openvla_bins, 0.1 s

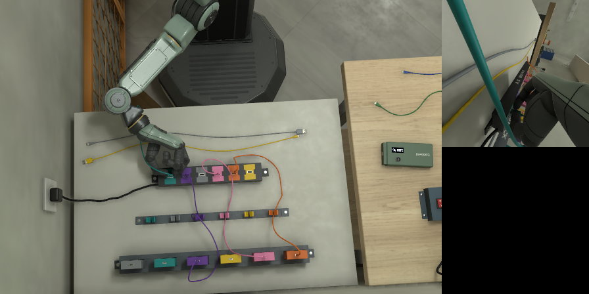R -143 83 1391, 8 97 23, 99 -10 7, 1, tips 20 41 129, 24 69 133, 8 54 76, -13 52 68. Base. Camera 2269, 0 -20 -98

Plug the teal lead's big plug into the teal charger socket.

128 128 128 128 132 127 0 128 128 128 128 128 128 128 128 128 128 128 128 128 128 128
